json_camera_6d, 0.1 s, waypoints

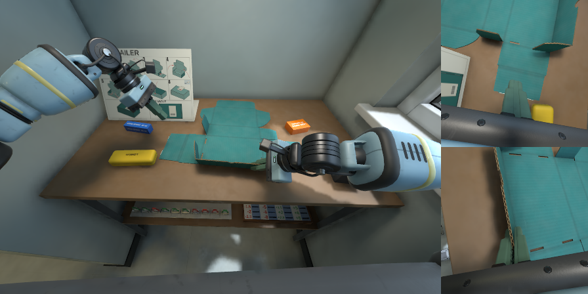R 116 64 492, -47 24 85, 9 -94 32, 3. L -202 -109 513, 47 57 68, -9 80 -60, 0. Base. Head -2 49. Camera 455, 0 -66 -75
{"right": {"position": [0.116, 0.064, 0.492], "rotation": [-0.878, -0.231, -0.420, 0.095, -0.943, 0.320], "gripper": 0.003}, "left": {"position": [-0.202, -0.109, 0.513], "rotation": [0.878, -0.219, -0.427, -0.093, 0.795, -0.599], "gripper": 0.000}, "base": [0.000, 0.000, 0.000], "head": [-0.040, 0.849]}

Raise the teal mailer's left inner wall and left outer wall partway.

{"right": {"position": [0.118, 0.060, 0.488], "rotation": [-0.857, -0.252, -0.450, 0.112, -0.942, 0.316], "gripper": 0.000}, "left": {"position": [-0.232, -0.104, 0.535], "rotation": [0.883, -0.211, -0.420, -0.091, 0.800, -0.593], "gripper": 0.000}, "base": [0.000, 0.000, 0.000], "head": [-0.023, 0.845]}
